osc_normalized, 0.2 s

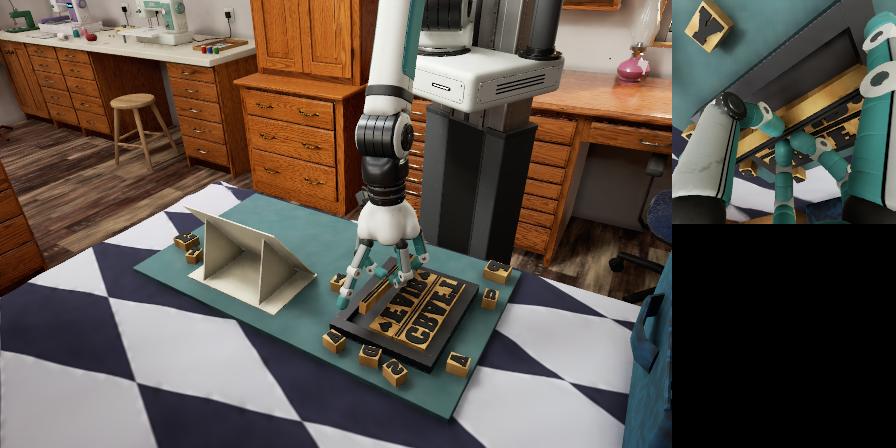R 459 362 69, 1 12 -99, -45 89 10, 11, tips 0 -13 133, 100 -33 139, 8 11 133, -8 11 132, -101 -33 139. Base. Camera 847 866 567, -42 -74 -52, -86 51 -4

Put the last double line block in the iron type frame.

[0.004, -0.008, -0.017, -0.021, -0.014, 0.000, 1.00, 0.000, 0.000, 0.000, 0.000, 0.000, 0.000, 0.000, 0.000, 0.000, 0.000, 0.000, 0.000, -0.015, -0.005, -0.011, 0.000, 0.000, 0.000]
